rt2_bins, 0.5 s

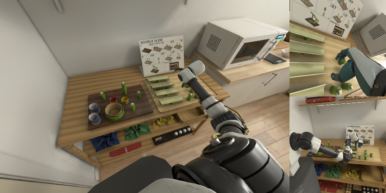R 478 -588 907, 0 1 -100, 76 -65 0, 50, tips 15 14 124, 24 79 126, 6 80 125, -10 40 66, -21 39 59. Base. Head -29 47. Camera 77 -44 1451, 57 -32 -75, -48 -88 1

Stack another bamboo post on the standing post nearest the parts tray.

0 101 69 121 128 129 99 121 128 128 128 128 128 128 128 128 128 128 128 128 128 128 128 128 128 128 128 128
